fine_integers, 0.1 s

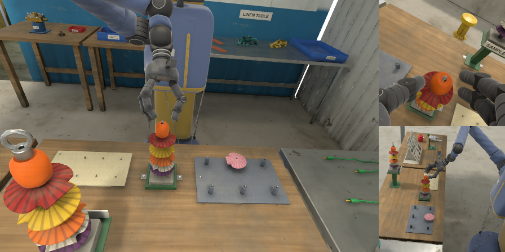R 804 -42 280, 72 9 -69, 34 -91 24, 54, tips 0 -39 176, 15 37 178, -15 38 179. Base. Camera 1361 -14 655, -80 8 -60, 4 100 9
80445,-4165,28026,27444,6334,11947,5380,0,-3864,17646,1517,3730,17778,-1517,3802,17854,0,0,0

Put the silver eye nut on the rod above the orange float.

79723,-4257,28831,27460,6212,11895,5358,0,-3875,17642,1517,3759,17760,-1517,3815,17847,0,-5,1
